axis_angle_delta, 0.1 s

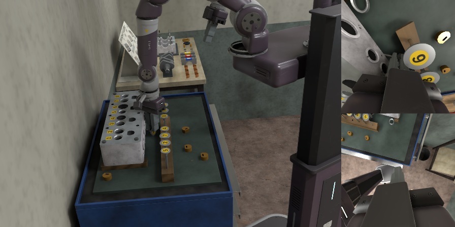R 344 160 272, 2 40 -92, 100 -4 0, 0. L 221 491 43, 0 1 -100, -90 -43 -1, 9. Base. Camera -854 950 736, 78 -39 -48, -48 -87 -8

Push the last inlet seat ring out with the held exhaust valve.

right position: 0.0 0.0 0.0
left position: -0.2 0.2 -0.1; rotation: -0.03 0.01 1.00 19.5; gripper: 0.9
base: 0.0 0.0 0.0
